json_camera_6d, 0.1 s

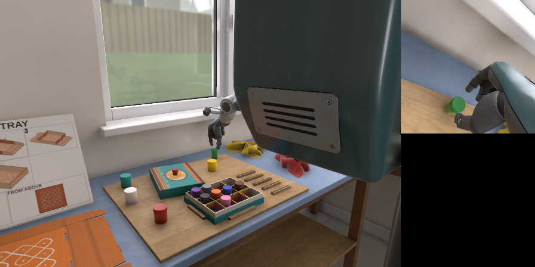R 63 49 1144, -1 97 26, -43 -24 87, 26, tips 15 19 125, 15 75 126, 6 44 74, -10 40 66, -22 39 60. Base. Camera 422, -1 -97 -26
{"arm": {"position": [0.063, 0.049, 1.144], "rotation": [-0.902, 0.108, -0.418, -0.432, -0.238, 0.870], "gripper": 0.026, "thumb": [0.015, 0.019, 0.125], "index": [0.015, 0.075, 0.126], "middle": [0.006, 0.044, 0.074], "ring": [-0.010, 0.040, 0.066], "little": [-0.022, 0.039, 0.060]}, "base": [0.000, 0.000, 0.000]}

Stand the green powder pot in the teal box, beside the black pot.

{"arm": {"position": [0.063, 0.064, 1.148], "rotation": [-0.902, 0.117, -0.416, -0.432, -0.242, 0.869], "gripper": 0.026, "thumb": [0.015, 0.019, 0.125], "index": [0.015, 0.075, 0.126], "middle": [0.006, 0.044, 0.074], "ring": [-0.010, 0.040, 0.065], "little": [-0.021, 0.039, 0.060]}, "base": [0.000, 0.000, 0.000]}
